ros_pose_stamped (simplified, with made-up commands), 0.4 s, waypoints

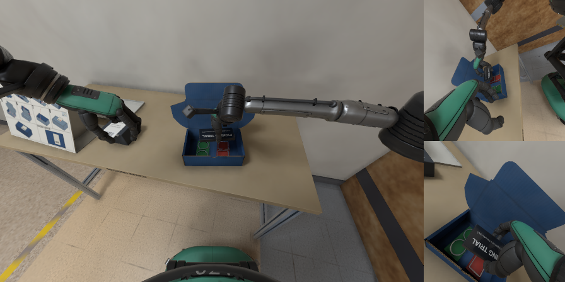R 506 -16 942, 1 0 -100, 99 13 1, 52, tips 16 14 124, 23 81 125, 6 81 125, -10 43 56, -22 42 50. L 379 234 1054, 0 0 -100, -33 94 0, 37, tips 15 -21 124, 24 -73 125, 6 -72 125, -10 -40 66, -22 -39 59. Base. Head 0 42. Camera 129 1 1315, 67 1 -74, 1 -100 0
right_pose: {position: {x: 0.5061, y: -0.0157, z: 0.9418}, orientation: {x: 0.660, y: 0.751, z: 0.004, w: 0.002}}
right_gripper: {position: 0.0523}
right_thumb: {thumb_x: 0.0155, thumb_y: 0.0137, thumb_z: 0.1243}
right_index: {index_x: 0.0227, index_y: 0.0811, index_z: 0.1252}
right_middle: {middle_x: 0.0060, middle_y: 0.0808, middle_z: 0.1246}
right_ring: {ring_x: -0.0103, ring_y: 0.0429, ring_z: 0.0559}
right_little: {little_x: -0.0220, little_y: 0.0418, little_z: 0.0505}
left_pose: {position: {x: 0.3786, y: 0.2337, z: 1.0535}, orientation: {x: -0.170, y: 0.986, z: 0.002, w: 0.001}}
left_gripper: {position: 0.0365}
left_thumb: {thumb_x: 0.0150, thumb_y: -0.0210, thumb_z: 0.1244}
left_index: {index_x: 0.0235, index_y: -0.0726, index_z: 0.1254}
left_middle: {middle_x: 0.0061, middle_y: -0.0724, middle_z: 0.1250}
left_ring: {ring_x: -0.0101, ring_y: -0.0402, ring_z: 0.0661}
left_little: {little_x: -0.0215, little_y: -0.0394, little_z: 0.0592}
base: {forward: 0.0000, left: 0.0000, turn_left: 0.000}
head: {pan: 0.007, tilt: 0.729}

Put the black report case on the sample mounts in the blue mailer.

right_pose: {position: {x: 0.5097, y: 0.0072, z: 0.9204}, orientation: {x: 0.701, y: 0.713, z: 0.005, w: 0.004}}
right_gripper: {position: 0.0376}
right_thumb: {thumb_x: 0.0170, thumb_y: 0.0399, thumb_z: 0.1192}
right_index: {index_x: 0.0218, index_y: 0.0692, index_z: 0.1236}
right_middle: {middle_x: 0.0058, middle_y: 0.0673, middle_z: 0.1212}
right_ring: {ring_x: -0.0107, ring_y: 0.0423, ring_z: 0.0557}
right_little: {little_x: -0.0212, little_y: 0.0410, little_z: 0.0510}
left_pose: {position: {x: 0.3784, y: 0.2336, z: 1.0536}, orientation: {x: -0.170, y: 0.986, z: 0.001, w: 0.001}}
left_gripper: {position: 0.0363}
left_thumb: {thumb_x: 0.0152, thumb_y: -0.0213, thumb_z: 0.1238}
left_middle: {middle_x: 0.0062, middle_y: -0.0725, middle_z: 0.1247}
left_ring: {ring_x: -0.0101, ring_y: -0.0403, ring_z: 0.0664}
left_little: {little_x: -0.0213, little_y: -0.0394, little_z: 0.0593}
base: {forward: -0.0002, left: -0.0002, turn_left: 0.000}
head: {pan: 0.006, tilt: 0.729}
